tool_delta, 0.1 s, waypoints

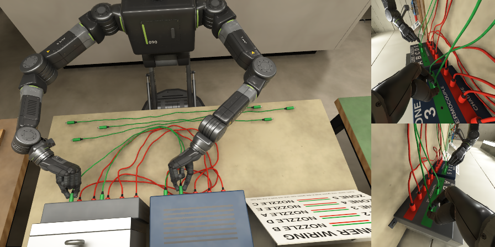R -391 770 153, 11 54 -84, 99 0 12, 1, tips 16 35 125, 16 58 126, 7 45 63, -10 43 56, -22 42 51. L -30 772 175, 0 53 -85, 100 0 0, 1, tips 16 -36 124, 16 -59 126, 6 -45 63, -10 -43 56, -22 -42 51. Base. Camera 887, -2 88 47, 100 2 0

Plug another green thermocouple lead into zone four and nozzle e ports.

R499499504499500499499t501511496i502488496m500500501r500500500l501499501 L498500502500500500499t500490497i501510497m500500500r500499499l501501502 B500500500
